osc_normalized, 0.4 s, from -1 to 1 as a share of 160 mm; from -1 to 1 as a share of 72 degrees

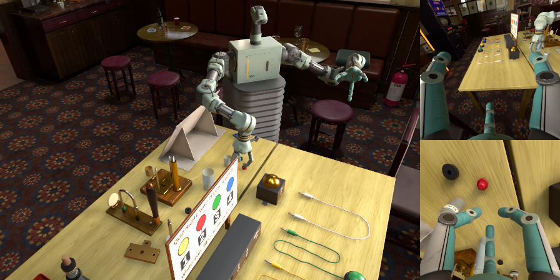R 613 -283 74, -2 -8 -100, 99 -15 0, 35, tips 0 -26 147, 22 13 147, -22 13 147. L 468 359 321, 76 -62 -18, -55 -77 34, 142, tips 0 82 147, 71 -41 147, -71 -41 147. Base. Camera 1726 -685 1085, -79 18 -59, 25 97 -3

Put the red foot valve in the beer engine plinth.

[-0.074, 0.086, -0.094, 0.031, -0.012, 0.056, 0.49, 0.000, 0.000, 0.000, 0.000, 0.000, 0.000, 0.000, 0.000, 0.000, -0.001, -0.002, 0.001, 0.000, 0.000, 0.000, -1.00, 0.000, 0.000, 0.000, 0.000, 0.000, 0.000, 0.000, 0.000, 0.000, 0.000, 0.000, 0.000]
